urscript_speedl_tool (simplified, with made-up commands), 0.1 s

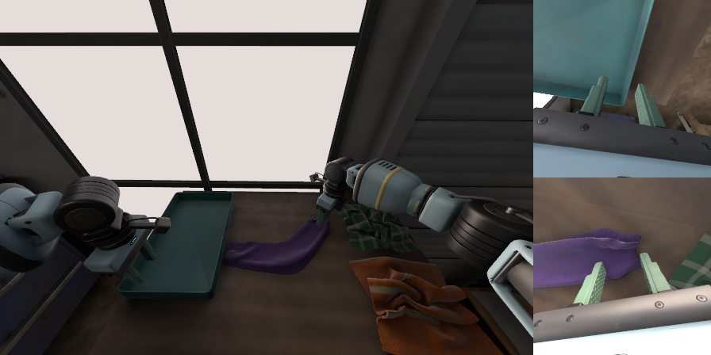R 209 517 420, -6 100 -6, 66 9 75, 50. L -288 420 199, -1 100 -1, -3 -1 -100, 40. Base. Head 0 38. Camera 551, 0 62 79, 100 0 0

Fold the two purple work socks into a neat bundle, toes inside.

right: speedl(in_tool([0.000, 0.016, 0.062, 0.00, 0.00, 0.00]), a=5)
right: rq_move(139)
left: speedl(in_tool([0.000, 0.000, 0.000, 0.00, 0.00, 0.00]), a=5)
left: rq_move(162)
set_base([0.000, 0.000, 0.00])
set_head([0.00, 0.00])
